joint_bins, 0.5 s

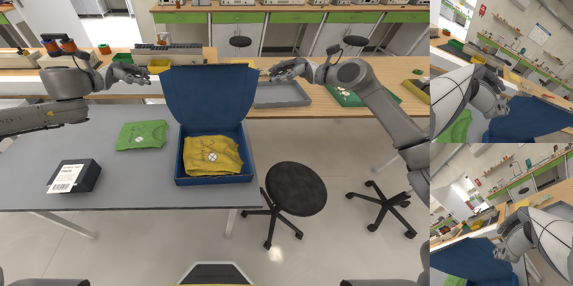R joints 39 55 -19 87 -92 42 -131, 727 -212 318, 18 88 -43, 98 -20 0, 35, tips 14 25 134, 25 76 135, 7 77 135, -11 78 132. L joints 56 81 -69 112 17 -11 147, 703 245 320, 28 -86 -42, -95 -31 1, 36, tips 14 -25 135, 25 -77 136, 6 -77 136, -11 -78 131. Torso joints 725. Base. Head 0 49. Camera 134 0 621, 66 0 -75, 0 -100 0

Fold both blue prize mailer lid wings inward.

127 128 128 129 127 127 132 87 128 128 128 128 128 128 128 128 128 128 128 128 131 127 125 125 131 131 126 87 128 128 128 128 128 128 128 128 128 128 128 128 128 128 128 128 128 128
